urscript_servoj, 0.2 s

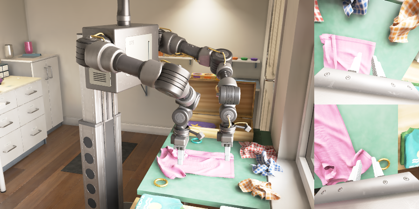R joints 82 6 -122 106 -60 -16 -7, 393 -77 94, 0 0 -100, 26 -97 0, 30. L joints 80 0 -114 66 -66 -4 -7, 556 60 94, 5 5 -100, 26 -97 -4, 30. Torso joints 806. Base. Camera 914 -1190 742, -48 82 -31, 87 50 1
servoj([1.4395, 0.1071, -2.1224, 1.8569, -1.0540, -0.2791, -0.1220]) # right
rq_move(186) # right
servoj([1.3924, -0.0033, -1.9921, 1.1534, -1.1438, -0.0668, -0.1151]) # left
rq_move(186) # left
set_torso([0.806])
set_base([0.000, 0.000, 0.0000])

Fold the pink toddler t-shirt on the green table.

servoj([1.3917, 0.0887, -2.1439, 1.8029, -1.0274, -0.3025, -0.1554]) # right
servoj([1.3479, -0.0549, -2.0222, 1.0172, -1.1056, -0.0448, -0.1721]) # left
set_base([0.000, 0.000, -0.0001])
